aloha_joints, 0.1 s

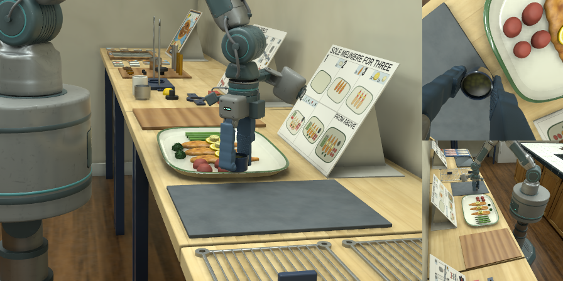R joints 36 42 109 5 29 12, 462 -304 59, 4 2 -100, 79 61 5, 49. Torso joints 261. Base. Camera 9 -1530 430, 29 93 -25, 96 -29 3
[0.632, 0.726, 1.894, 0.092, 0.500, 0.201, 0.54, 0.261, 0.000, 0.000, 0.000]

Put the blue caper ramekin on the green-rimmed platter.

[0.537, 0.716, 1.905, 0.108, 0.514, -0.003, 0.46, 0.261, 0.000, 0.000, 0.000]
